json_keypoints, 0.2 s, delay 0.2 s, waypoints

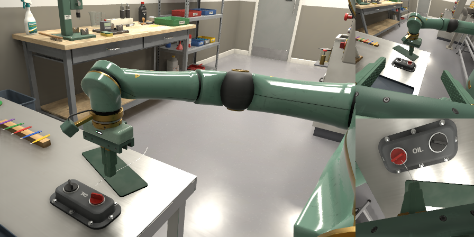R 590 7 918, -2 2 -100, 100 7 -2, 0. L 453 337 1144, 34 -89 -31, -94 -33 -8, 110. Camera 138 364 1312, 54 -73 -41, -79 -61 5
{"right": {"points": [592.7, 5.1, 1038.2, 580.1, 6.4, 918.5, 600.0, 7.9, 918.1]}, "left": {"points": [412.5, 443.3, 1180.4, 391.9, 315.1, 1138.6, 514.2, 358.0, 1148.6]}}

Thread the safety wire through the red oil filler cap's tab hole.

{"right": {"points": [593.4, 5.6, 1034.6, 580.6, 6.9, 914.9, 600.6, 8.4, 914.4]}, "left": {"points": [412.0, 443.1, 1180.5, 391.4, 314.9, 1138.6, 513.7, 357.7, 1148.7]}}
